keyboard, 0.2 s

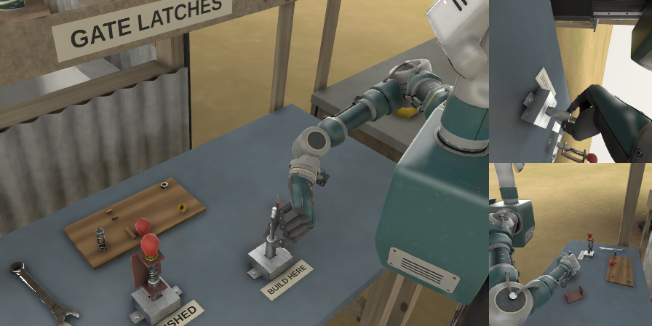R 98 755 716, -71 59 -39, 49 2 -87, 7, tips 16 30 124, 16 60 126, 6 45 63, -10 43 56, -22 41 51. Base. Camera 837, 3 61 79, 100 -5 0

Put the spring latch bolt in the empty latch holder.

> f1 x7 thumb -3 -22 9 index -4 19 10
